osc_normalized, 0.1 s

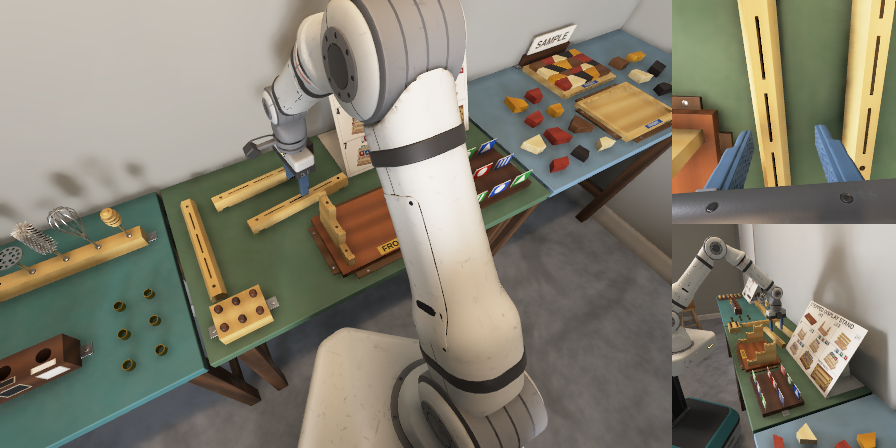R 491 348 69, 0 0 -100, 71 70 0, 56. Camera -7 162 673, 54 10 -83, 18 -98 0

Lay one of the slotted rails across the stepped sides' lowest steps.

[0.017, -0.057, -0.015, 0.001, 0.000, -0.007, -0.02]
